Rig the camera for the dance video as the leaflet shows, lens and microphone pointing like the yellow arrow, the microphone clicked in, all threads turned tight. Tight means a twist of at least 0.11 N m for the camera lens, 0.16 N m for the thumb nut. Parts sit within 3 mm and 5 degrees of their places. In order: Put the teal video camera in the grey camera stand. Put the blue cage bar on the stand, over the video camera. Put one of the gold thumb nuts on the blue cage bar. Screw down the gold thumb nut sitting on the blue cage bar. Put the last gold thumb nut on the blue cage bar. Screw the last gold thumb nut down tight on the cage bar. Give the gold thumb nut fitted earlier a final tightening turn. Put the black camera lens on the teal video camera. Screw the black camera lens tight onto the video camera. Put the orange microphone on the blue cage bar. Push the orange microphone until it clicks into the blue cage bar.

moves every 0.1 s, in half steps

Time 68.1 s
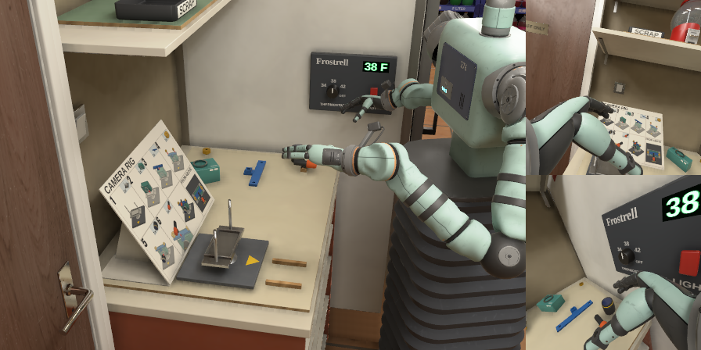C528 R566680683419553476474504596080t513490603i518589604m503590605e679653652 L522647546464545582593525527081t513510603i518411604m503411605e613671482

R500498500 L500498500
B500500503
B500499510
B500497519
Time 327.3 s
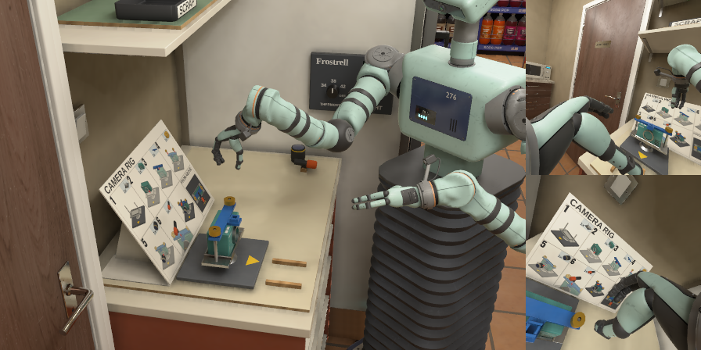C528 R476670582500600500416500555042t512512604i518566605m503566606e548663609 L558675543427544552566525571081t513510603i518411604m503411605e668701534

R501458503e511446496 L501460503e504456502
R501462503e511446496 L501462503e504456502
R501462503e513446495 L501462503e503456504
R501470503500500500500e513450495 L501468503e506458507
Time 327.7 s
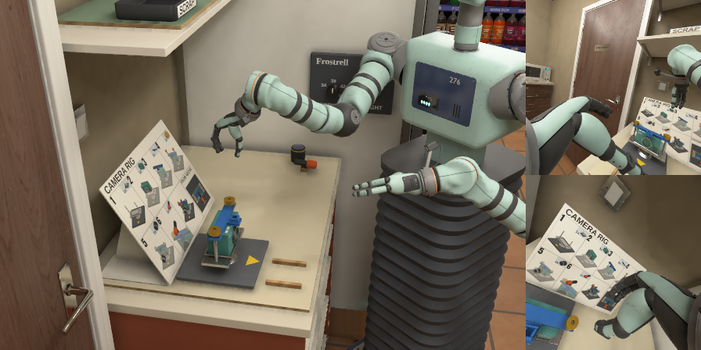C528 R476661582500600500416500555042t512512604i518566605m503566606e551651608 L558666543427544552566525571081t513510603i518411604m503411605e669691535

R501484503e511464494 L501482503e506472505
Re507484494
hold
L499496502
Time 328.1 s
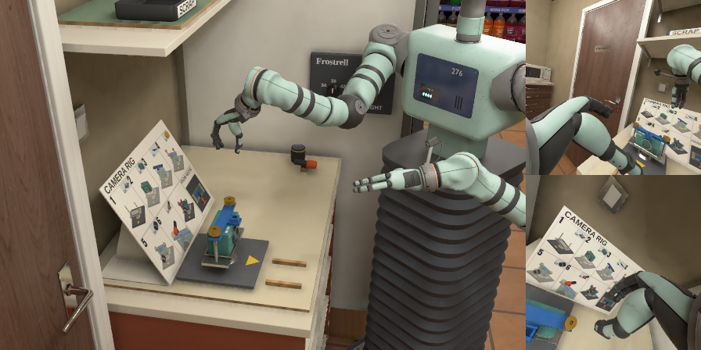C528 R476660582500600500416500555042t512512604i518566605m503566606e553646607 L558665543427545552566525571081t513510603i518411604m503411605e670687536

hold
R501496503
B502502497
B507509489
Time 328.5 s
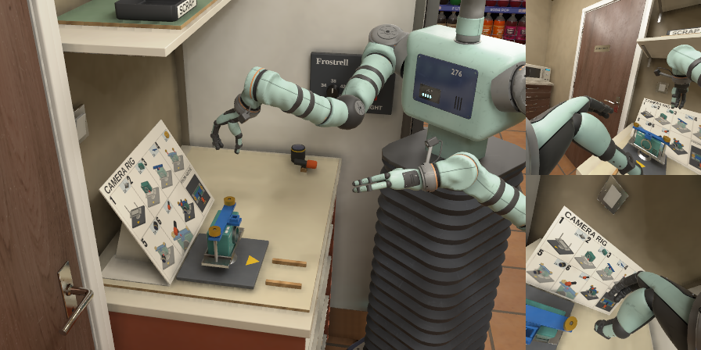C528 R476660583500600500416500555042t512512604i518566605m503566606e553647607 L558664544427545552566525571081t513510603i518411604m503411605e669688535

B515518478
B523526467
R500498485 B530534457
B535540449
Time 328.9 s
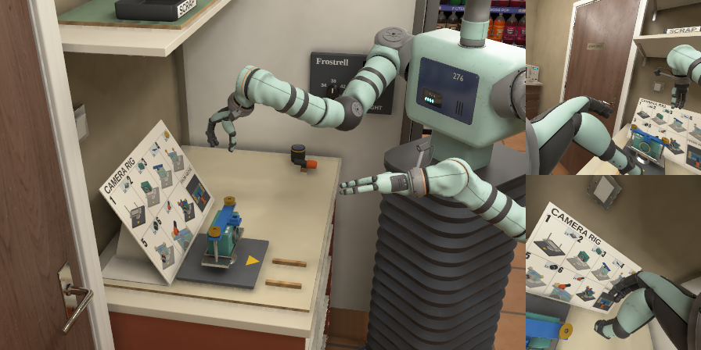C528 R471659584500600499422500563042t512512604i518566605m503566606e550646600 L549664538432545559572525564081t513510603i518411604m503411605e659687517

B539544444
B542546441
B543546440
B541544442
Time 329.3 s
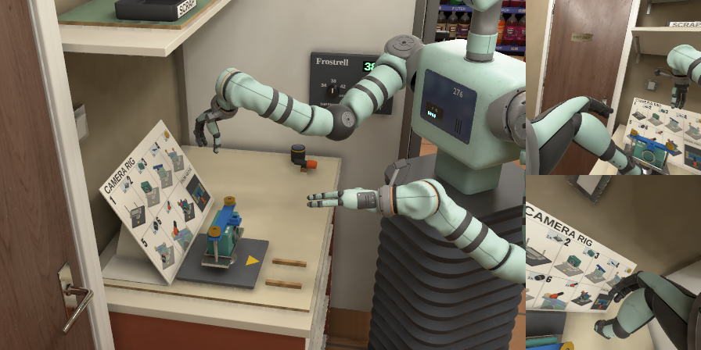C528 R463660585500600500434500576042t512512604i518566605m503566606e543646588 L531664525444544570583525550081t513510603i518411604m503411605e636688487

B538542446
B533537453
B527530461
B520523471
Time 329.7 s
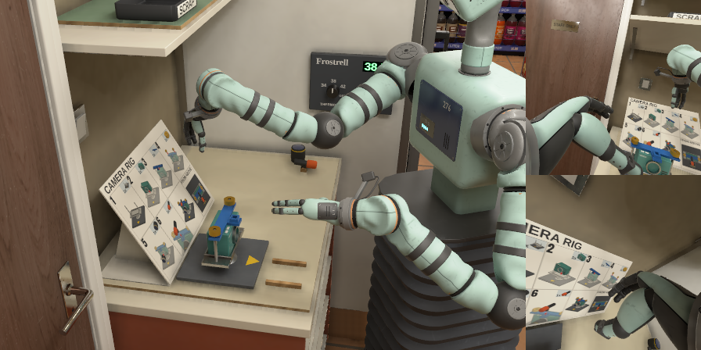C528 R455660588500600500446500584042t512512604i518566605m503566606e536647579 L514665518455544578589525538081t513510603i518411604m503411605e613688466

B512514482
hold
hold
hold
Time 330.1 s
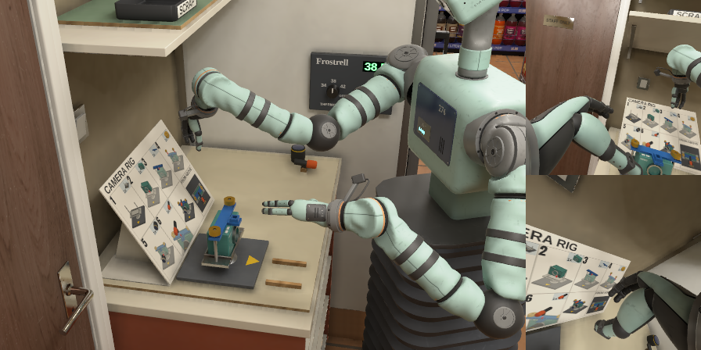C528 R454660590500600500449500586042t512512604i518566605m503566606e534647577 L511664518458544579590525535081t513510603i518411604m503411605e607688462

hold
hold
hold
hold
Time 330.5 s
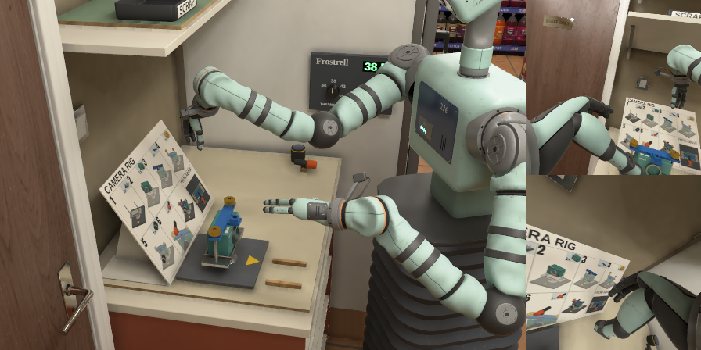C528 R454660590500600500449500586042t512512604i518566605m503566606e534646578 L511664518458545579590525535081t513510603i518411604m503411605e607687462

hold
hold
hold
hold
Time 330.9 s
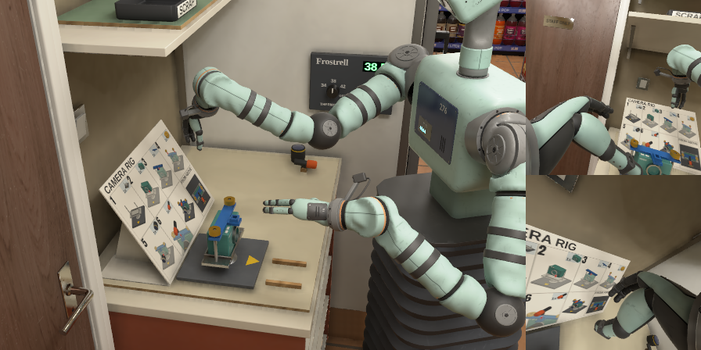C528 R454660590500600500449500586042t512512604i518566605m503566606e534647577 L511664519458544579590525535081t513510603i518411604m503411605e608688462

R496494498498496502500
R488488492496486506500e494508514
R480482482496470512500e492520526
R475478466494454516500e491528536
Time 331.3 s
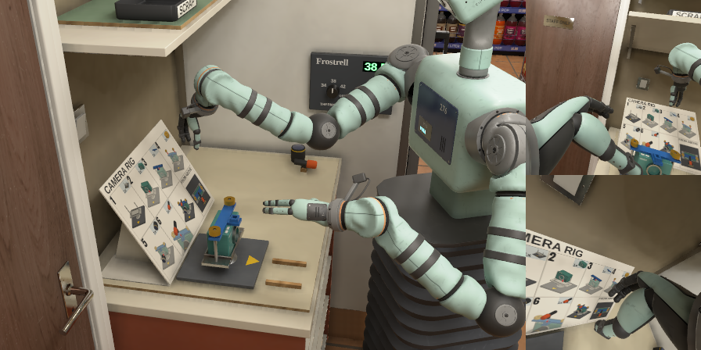C528 R451658587495600498439499579042t512512604i518566605m503566606e533649580 L511664518458544579590525535081t513510603i518411604m503411605e607688462

R481480444496438516500e491532544
R495492422502424514500e493540552
R514510402506414508500e495542556
R540538389508410502500e499546558
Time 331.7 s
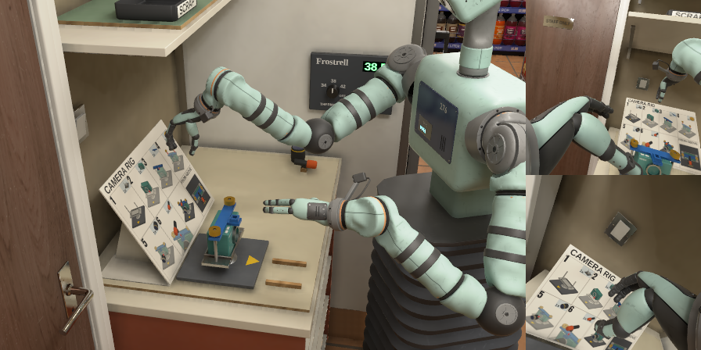C528 R449657570488599495407491536042t512512604i518566605m503566606e532657591 L511664519458545579590525535081t513510603i518411604m503411605e608687462

R562562391510412494500e505544556
R576574405512420488500e507536550
R577570429510434486500e507528540
R561552457504454488500e507520528
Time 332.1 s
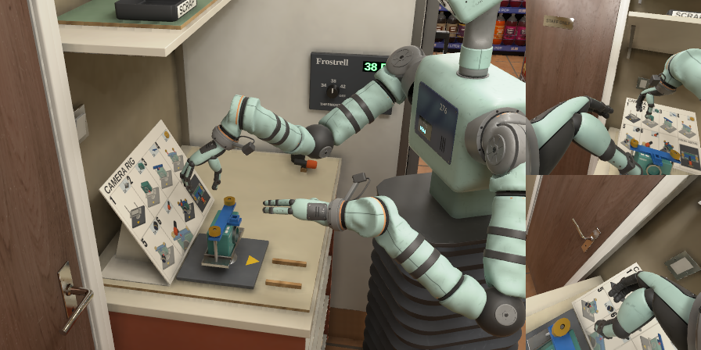C528 R464672549497600500403497478042t512512604i518566605m503566606e534665601 L511664518458544579590525535081t513510603i518411604m503411605e607688462

R536526481500476492500e504510516
R514508496
hold
hold
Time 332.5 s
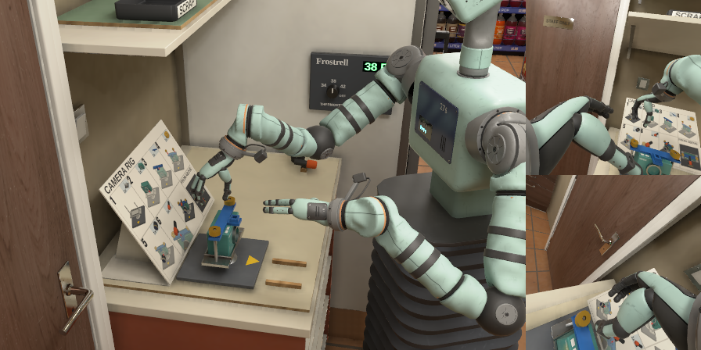C528 R468676547500600500405500468042t512512604i518566605m503566606e534667603 L511664518458545579590525535081t513510603i518411604m503411605e608687462

R502496502500500500500
R502506502
R502526502e496502520
R502544502e493502534
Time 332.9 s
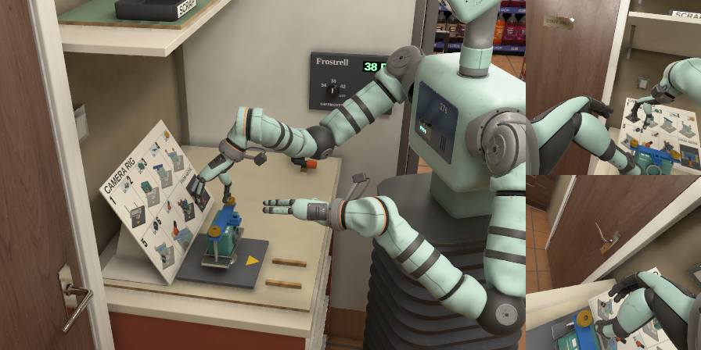C528 R468679547500600500405500468042t512512604i518566605m503566606e534667605 L511664518458544579590525535081t513510603i518411604m503411605e608687462

R500552502e493500536
R500548504e498504524
R502534504
R504520502
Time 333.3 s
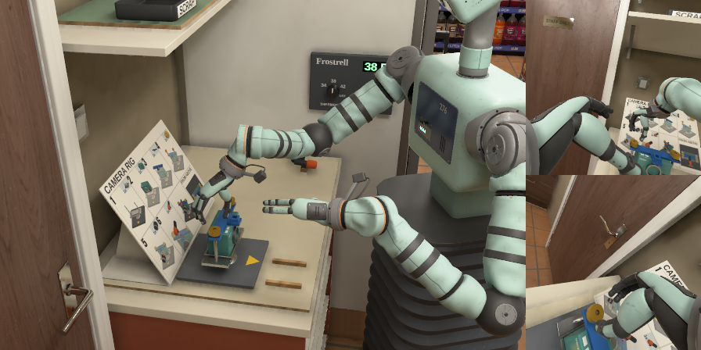C528 R468689547500600500405500468042t512512604i518566605m503566606e534668610 L511664519458545579590525535081t513510603i518411604m503411605e607688462

hold
R502498500
hold
hold
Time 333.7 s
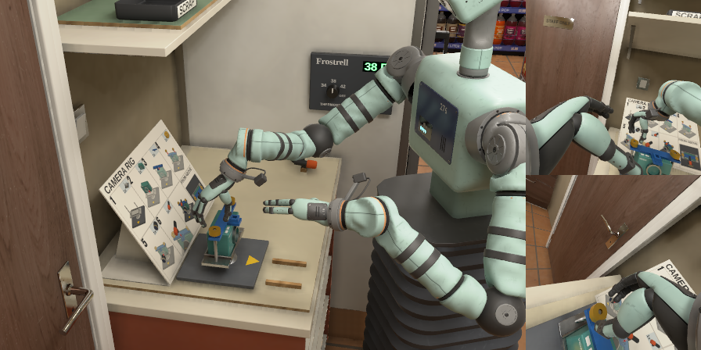C528 R468690547500600500405500468042t512512604i518566605m503566606e534669610 L511664518458544579590525535081t513510603i518411604m503411605e607688462

R502500502500482500500
R502504502500462500500
R502506504500450500500
R502506502498444500500
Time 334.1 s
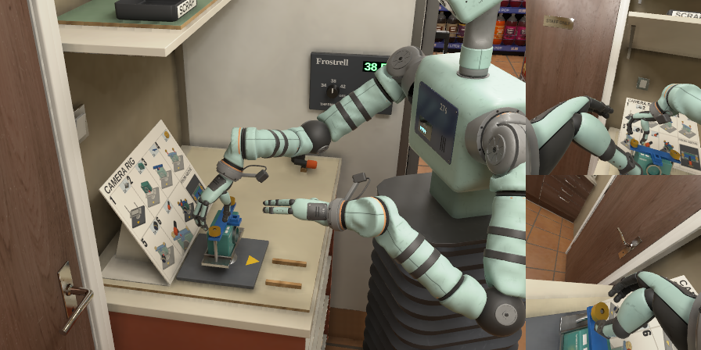C528 R468692547500600501419500441042t512512604i518566605m503566606e533668614 L511664518458544579590525535081t513510603i518411604m503411605e607688462

R502506502498442500500
R502506502500442500500
R500506502500442500500
R502508502500442500500
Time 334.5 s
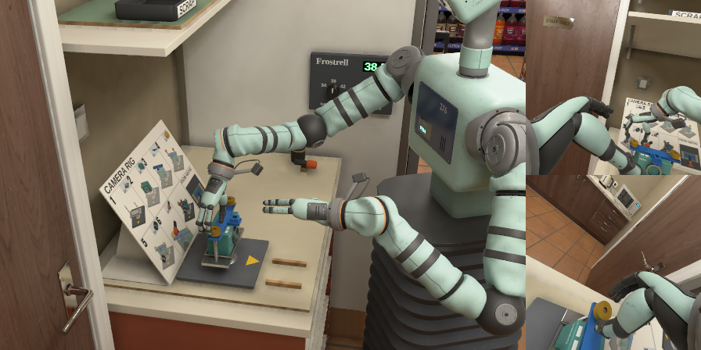C528 R468694547500600500453500412042t512512604i518566605m503566606e531664616 L511664519458545579590525535081t513510603i518411604m503411605e607688462

R502506502500442500500
R502506500500442500500
R502506500500446500500
R502506502500450500500
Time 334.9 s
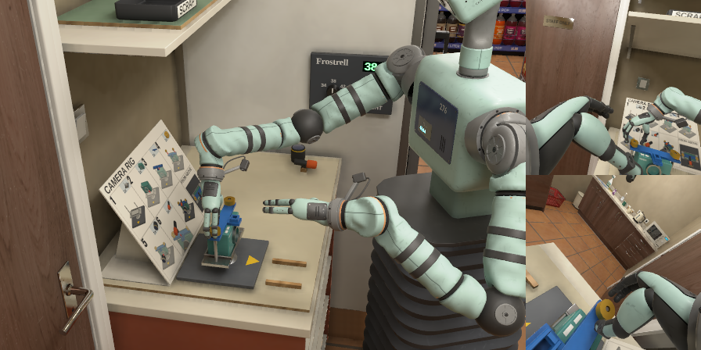C528 R468697547500600500493500400042t512512604i518566605m503566606e527658611 L511664519458545579590525535081t513510603i518411604m503411605e607688462

R504504502500460500500
R504500502500472502500
R502498502500486502500
R502498502
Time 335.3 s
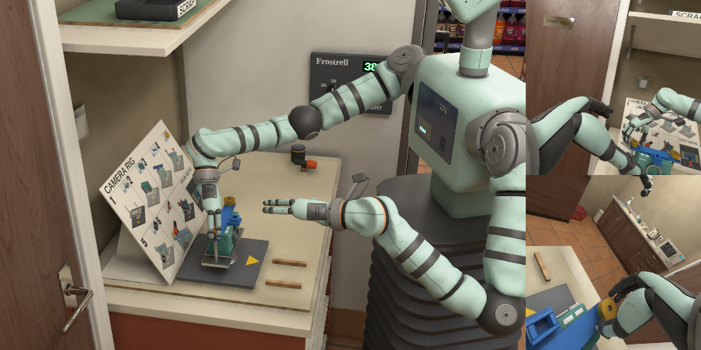C528 R468697546500600500511500401042t512512604i518566605m503566606e526653606 L511664518458544579590525535081t513510603i518411604m503411605e607688462

hold
hold
Rt501506501i499494500m501494500
R502496502t501511501i499489500m501488500
R502496502500502500500t500512500i500488500m500488500
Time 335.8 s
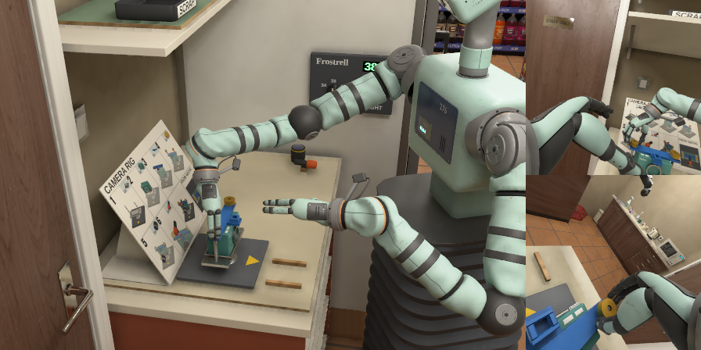C528 R468697546500600500511500401028t513518605i517559606m504559606e526653606 L511664518458545579590525535081t513510603i518411604m503411605e607688462

Rt500503499i500498499m500498499
Rt501510497i500495498m500498498
R502496502500504500500t502520493i499489496m500496497
R502496500500518500500t502526491i499484495m500493497
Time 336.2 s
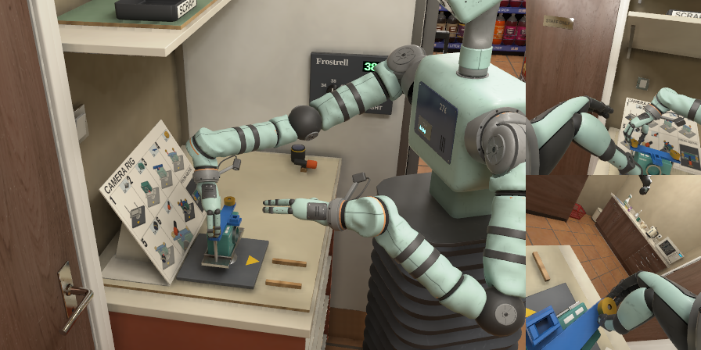C528 R468698547500600500507500400022t513522604i518556604m503555604e526654606 L511664519458545579590525535081t513510603i518411604m503411605e607688462

R504496500500532500500m500494498
R504494500500538500500t503525491i499484495m500494498
R502496500500536500500
R502496498498522500500t506525491
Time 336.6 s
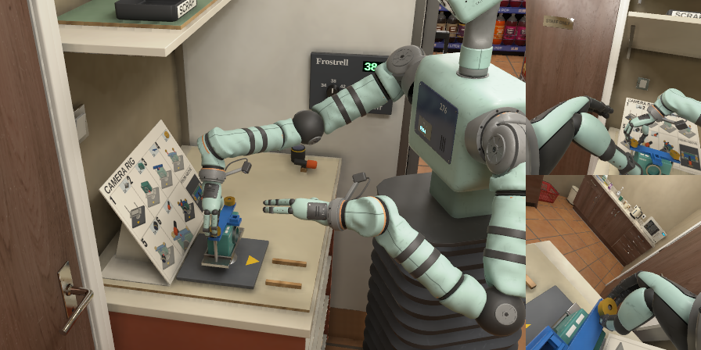C528 R468697547500600500482500402021t510522604i517555605m503555604e528660612 L511664519458545579590525535081t513510603i518411604m503411605e607688462

hold
hold
R502496500500522500500
R502496500502542500500
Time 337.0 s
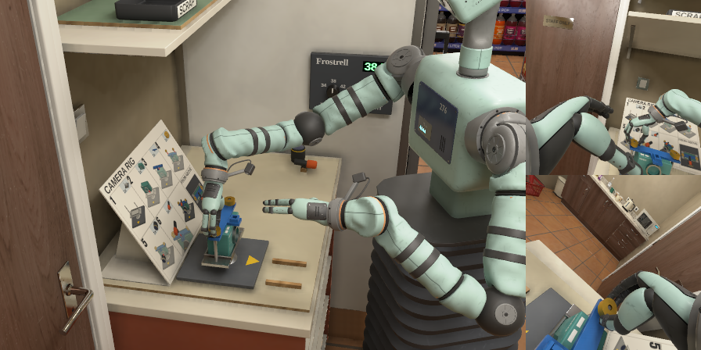C528 R468697547500600500469500405021t510522604i517555605m503555604e529661614 L511664519458545579590525535081t513510603i518411604m503411605e607687462

R502496500500548502500
R502496500500546502500
R502496500500528500500t507526491
R502496500500510500500
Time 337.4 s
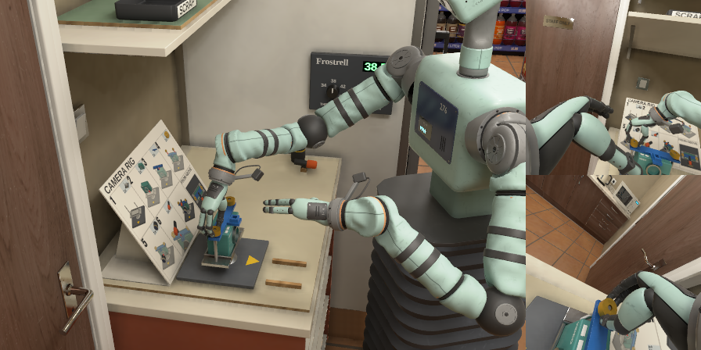C528 R468697547500600500446500416021t510522604i517555605m503555604e531665617 L511664519458545579590525535081t513510603i518411604m503411605e607688462

hold
hold
R502496500500520500500t508526491
R502496500500542500500
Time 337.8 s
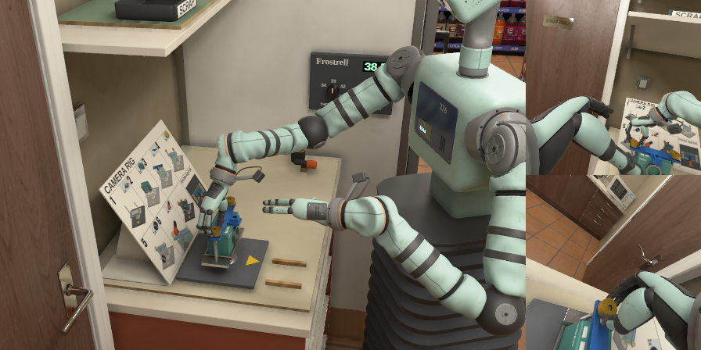C528 R468697547500600500437500423021t510522604i517555605m503555604e532666617 L511664519458545579590525535081t513510603i518411604m503411605e607688462

R502496500500550500500
R502496500500548500500
R502496500500530502500
Rt509525490
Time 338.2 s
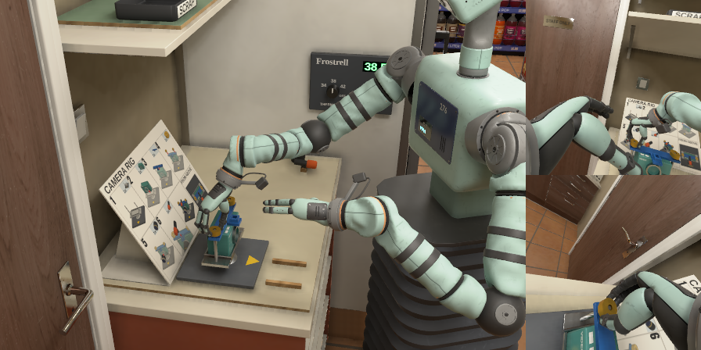C528 R468697547500600500418500442021t510522604i517556605m503555604e533668616 L511664519458545579590525535081t513510603i518411604m503411605e607688462

hold
hold
R502496500500522500500
R502496500500542500500
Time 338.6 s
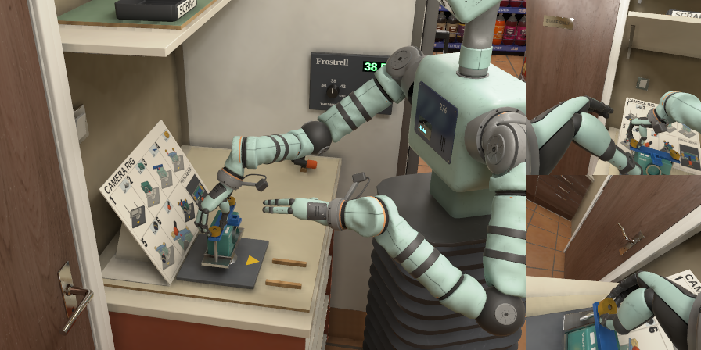C528 R468697547500600500412500452021t511522604i517556605m503555604e534669615 L511664519458545579590525535081t513510603i518411604m503411605e607688462

R504496500500550500500
R504496500500548500500
R502496500500530500500
Re496496494
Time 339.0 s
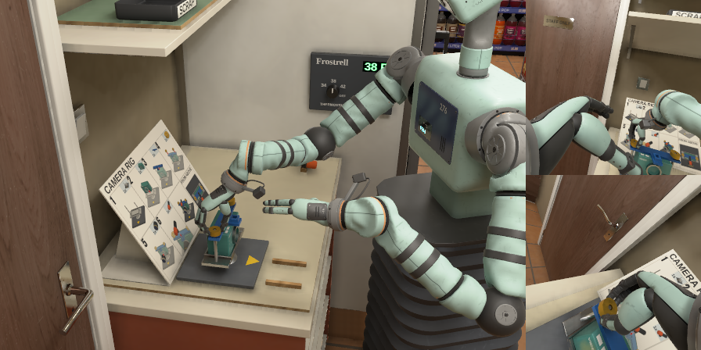C528 R468697547500600500403500476020t509522604i517556605m503556604e536671610 L511664518458544579590525535081t513510603i518411604m503411605e607688462

Rt511525491i499484494
hold
R502496500500506500500
R504496500500522500500e494488490
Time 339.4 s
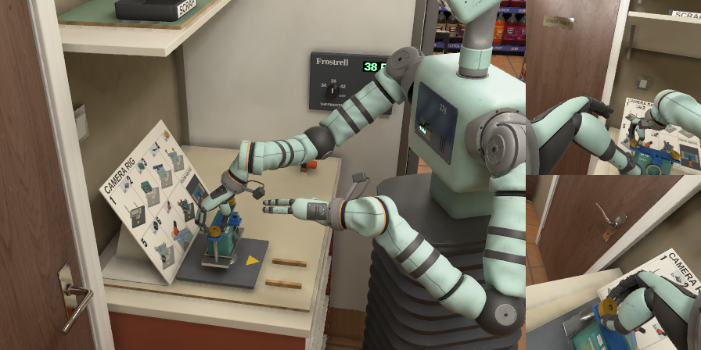C528 R468698547500600500402500480021t509522604i517556605m503556604e535670610 L511664519458545579590525535081t513510603i518411604m503411605e607688462

R504496500500540500500t512525490e488480486
R504496500500550500500e490480474
R504496500500548500500
R504496500500530500500
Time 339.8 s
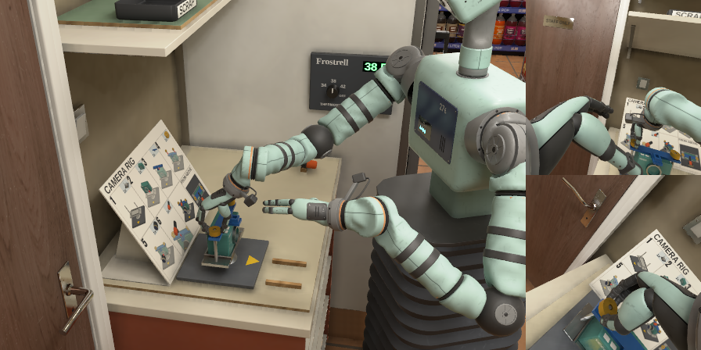C528 R468698547500600500401500512021t509523604i518556605m503556604e534667605 L511664518458545579590525535081t513510603i518411604m503411605e608687462

Rt514525490
R504494502500504500500
hold
hold
R502496502500524500500
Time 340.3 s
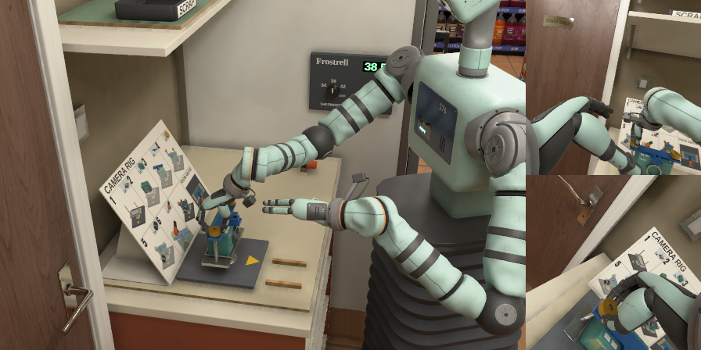C528 R468697547500600500401500514021t509523604i518556605m503556604e534667604 L510664518458545579590525535081t513510603i518411604m503411605e608688462

R502496502500544500500t516525490i499483494m500492498
R504496500502552500500
R504496500502550500500
R504496500500530500500
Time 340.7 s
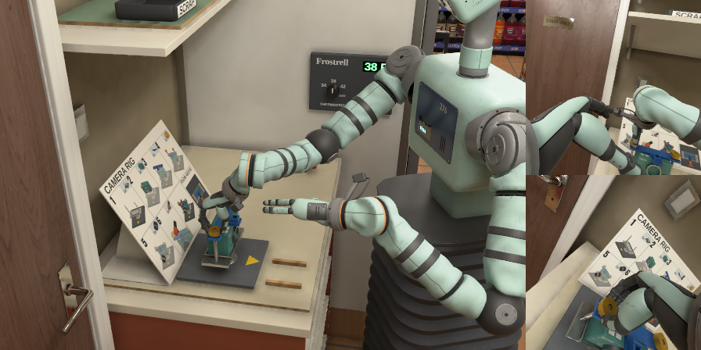C528 R468698547500600500411500546021t509523604i518556605m503556605e536665594 L511664518458545579590525535081t513510603i518411604m503411605e607687462

R504496500500512500500
Rt509522491m501491496
Rt504521492m501490496
R506496504500504500500
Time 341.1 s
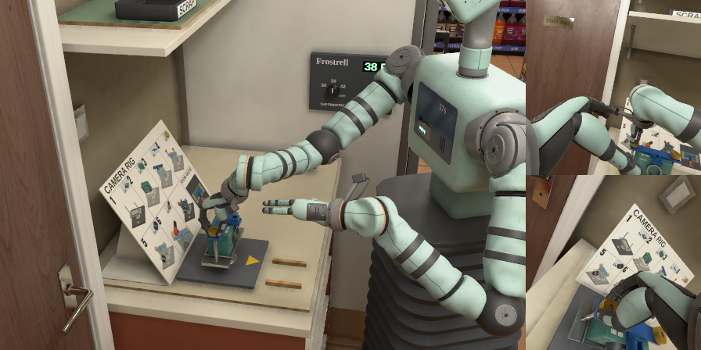C528 R468697546500600500413500550019t519525603i518556605m502557605e537665592 L510664518458544579590525535081t513510603i518411604m503411605e608688462

R504496504500522500500t503520492e494482484
R504496504500540500500e489464470
R506496504500546500500t502521492e489454464
R510496506500544500500t496513496i499485494m501488496
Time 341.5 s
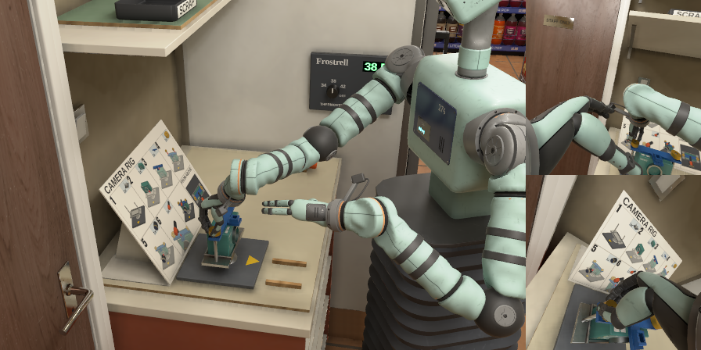C528 R467698546500600500427500569011t523531602i518553604m502557605e535658587 L510665518458544579590525535081t513510603i518411604m503411605e608688462

R512494508500528500500t495511496m501487495e494468476
Rt493513495i499489496m501491497
hold
Rt493506498i499492497
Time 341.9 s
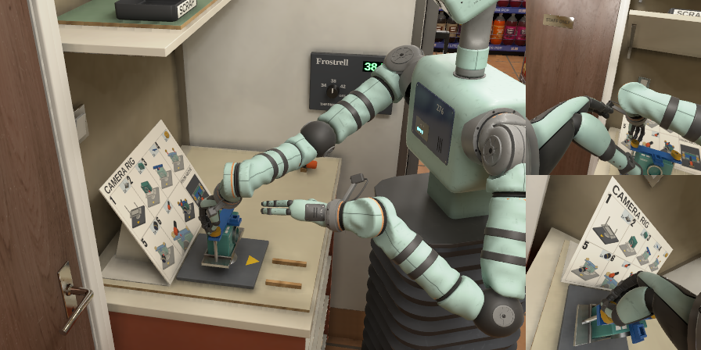C528 R466698546500600500436500577002t523538599i518550604m503556605e534655584 L510665518458545579591525535081t513510603i518411604m503411605e608688462

R510492506m501493498
hold
R512492506500500502500t493509496i499488496m501488497
hold
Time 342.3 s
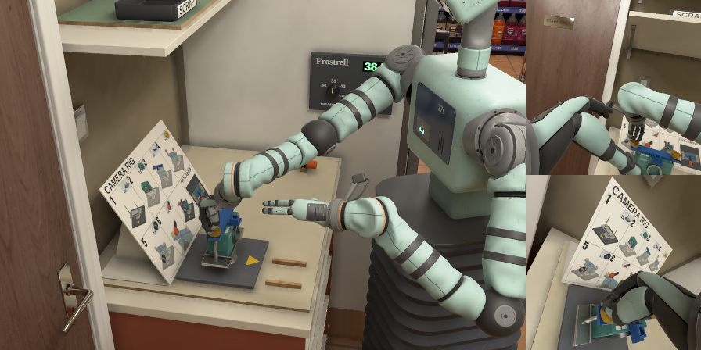C528 R466697546499600501436499577002t523539600i518550604m504557605e534654584 L510664518458544579590525535081t513510603i518411604m503411605e608688462

Rt495508497
R514494506t494503499i500493497m500493497
R518496506498502498500t492489503i500505500m500502499
Rt490477504i500515501m500510500
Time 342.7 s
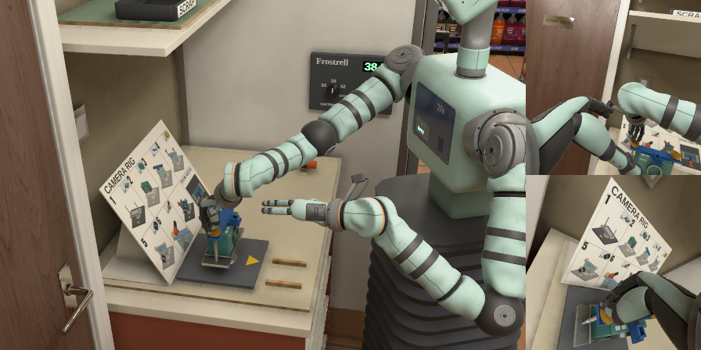C528 R467697546499600500436499577004t524537600i518551604m504557605e534654584 L510665518458545579590525535081t513510603i518411604m503411605e608688462

R516494506t490474504i500517501m500510500e494494504
R514484506t488469504i499516501m500510500e490488508
R514470504t486466503i500507500m500504500e488486506
R510462504t486477500i500501500e490488504
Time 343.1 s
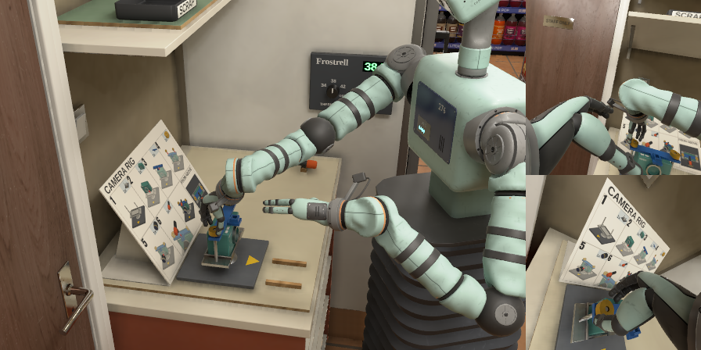C528 R468694546500600500437500577044t515511604i518568605m504567605e532653586 L511664519458544579590525535081t513510603i518411604m503411605e608687462

R502462502t496497500e492486500
R498468502t500506500
R498478504t503509501
R500486504
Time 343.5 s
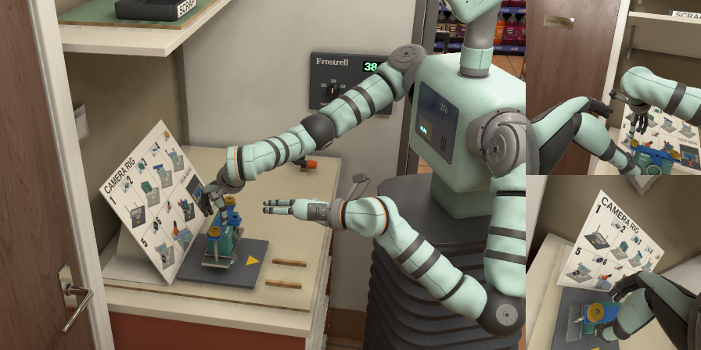C528 R468688546500600500437500577045t511509604i518567605m504567605e531651586 L510664518458544579590525535081t513510603i518411604m503411605e607687462

hold
hold
hold
R502500504500482500500
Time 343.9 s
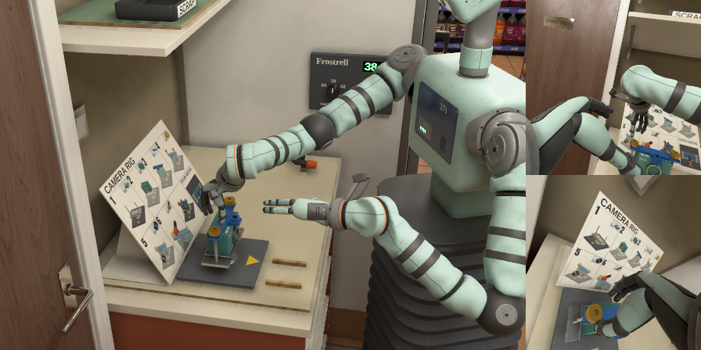C528 R468687546500600500437500577042t512512605i518567605m504567605e531651586 L511664518458544579590525535081t513510603i518411604m503411605e608688462

R502504504500464500500
R502506504500454500500
R502508504500448500500
R502508504500446498500
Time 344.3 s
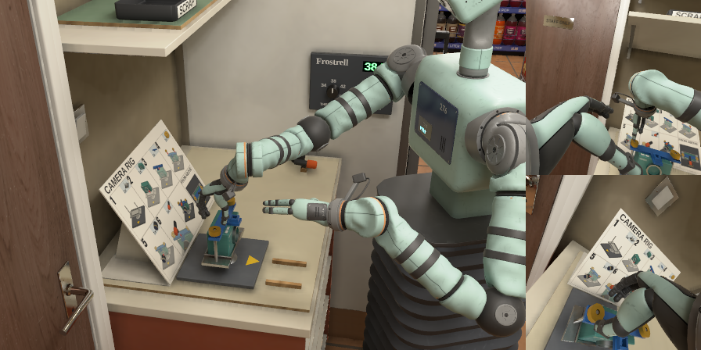C528 R468689547500600500415499552042t513512605i518567605m504567605e530657596 L511664518458544579590525535081t513510603i518411604m503411605e607687462

R502506504500444498500
R502506504498444500500e485502562
R502506504498446500500
R502506504500448498500
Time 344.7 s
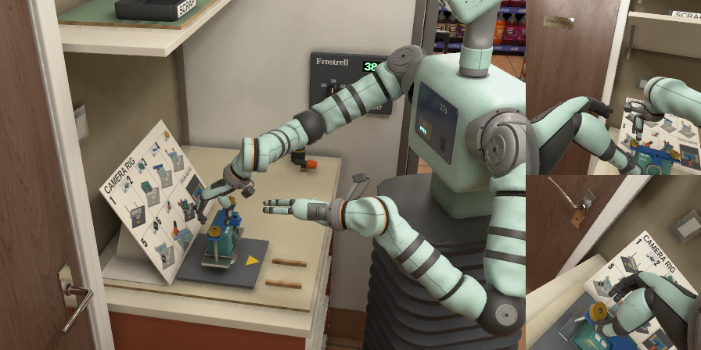C528 R468691547500600501401500512042t513512605i518567605m504567605e527658610 L511664518458544579590525535081t513510603i518411604m503411605e607688462

R502506502500452498500
R502512502498464500500
R502518502498478500500
R502520504
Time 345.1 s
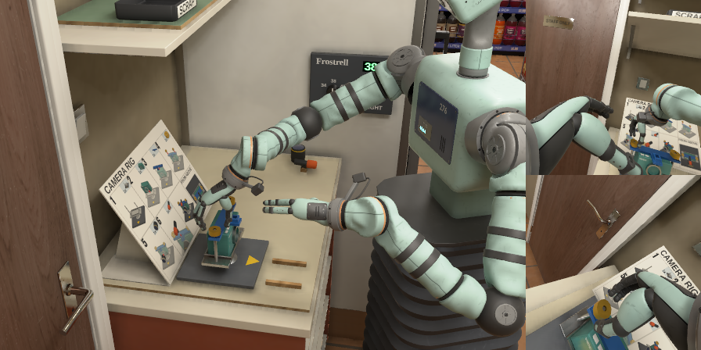C528 R468694547500600501401500484042t513512605i518567605m504567605e527659616 L511664519458545579590525535081t513510603i518411604m503411605e607688462

R502518502500498500500
R502510500
hold
hold
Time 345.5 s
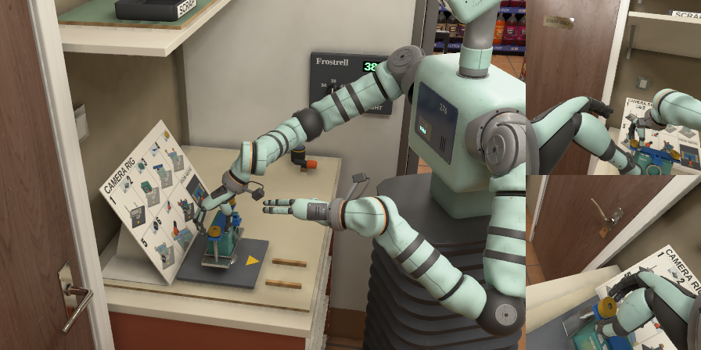C528 R468697547500600501401500483042t513512605i518567605m504567605e528660616 L511664518458544579590525535081t513510603i518411604m503411605e607688462

hold
Rt500505500i500494500m500494500
R502498502t500510500i500489500m500489500
R502498500500502500500t500511500i500488500m500488500
Rt500503500i500499500m500498500
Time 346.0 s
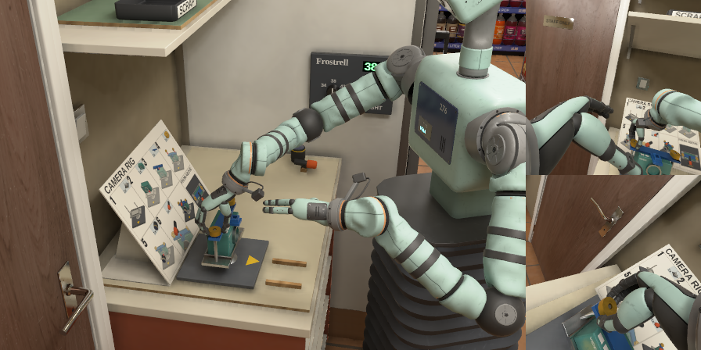C528 R468698547500600501401500484025t513521605i518559606m504558606e528660616 L511664519458545579590525535081t513510603i518411604m503411605e607688462

Rt501505499i499496499m500500499
R504498502500504500500t501513496i499491497m500497498
R504498502500518500500t502523492i499484495m500493497
R504498502500532500500i499484495
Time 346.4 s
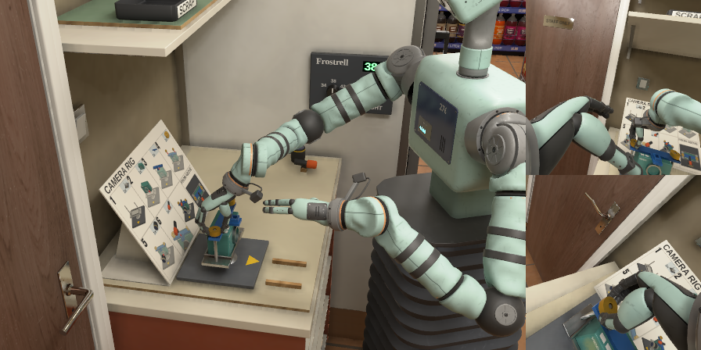C528 R468698547500600501400500494022t512524604i518559605m503558605e528660615 L511664519458545579590525535081t513510603i518411604m503411605e607688462

R502496500500538502500t503523492i499481494m500490497
R502496500500536502500
R502496502500522500500i499481494e502496482
R504496504500508500500t508523491
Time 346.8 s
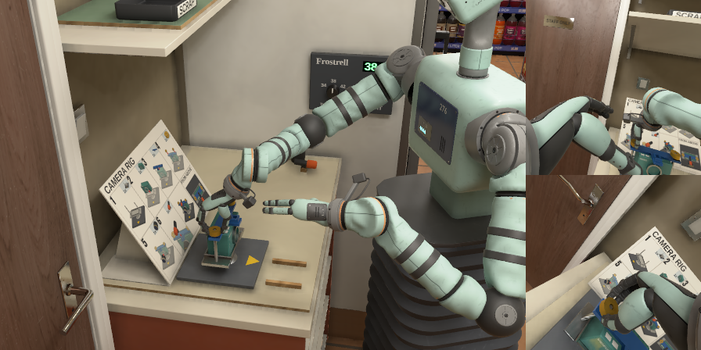C528 R468698546500600500401500514020t508524604i518557605m503557605e529661609 L510664518458544579590525535081t513510603i518411604m503411605e607688462

hold
R504496504
R504496504500502500500
R502496504500512500500
